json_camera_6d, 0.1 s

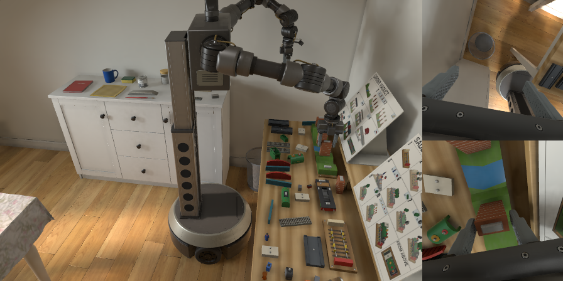R 557 17 1469, 3 84 54, 98 7 -17, 56. L 471 -476 1919, 3 84 54, -6 54 -84, 110. Base. Camera 1716, -3 -84 -54
{"right": {"position": [0.557, 0.017, 1.469], "rotation": [0.185, -0.539, 0.822, 0.982, 0.074, -0.173], "gripper": 0.056}, "left": {"position": [0.471, -0.476, 1.919], "rotation": [0.998, 0.005, -0.064, -0.056, 0.543, -0.838], "gripper": 0.110}, "base": [0.000, 0.000, 0.000]}

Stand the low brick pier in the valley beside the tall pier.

{"right": {"position": [0.557, 0.014, 1.467], "rotation": [0.185, -0.540, 0.821, 0.982, 0.074, -0.173], "gripper": 0.056}, "left": {"position": [0.471, -0.475, 1.920], "rotation": [0.998, 0.005, -0.064, -0.056, 0.543, -0.838], "gripper": 0.110}, "base": [0.000, 0.000, 0.000]}
